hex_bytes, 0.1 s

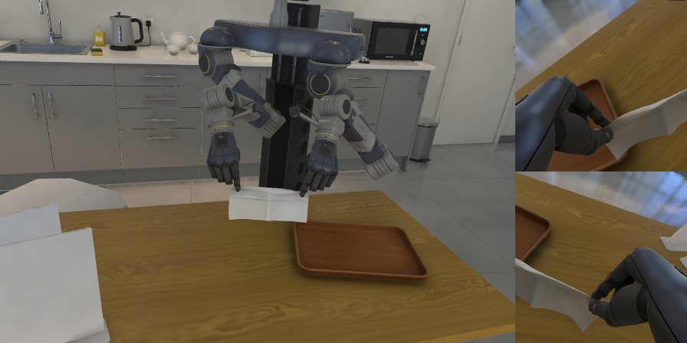R -24 457 917, 25 97 -1, -4 0 -100, 0, tips 15 38 125, 17 51 126, 6 43 68, -10 41 60, -21 40 55. L 150 458 912, -26 96 1, 3 -1 100, 0, tips 15 -39 125, 17 -53 126, 6 -44 68, -10 -41 61, -22 -40 54. Camera 583, 3 41 91, 100 -7 0

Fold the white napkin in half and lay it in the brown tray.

8E37B983F7F97FB810FE88008008008008008008008008008008008008008008007098427C6800800800FFF800800800800800800800800800800800800800800800
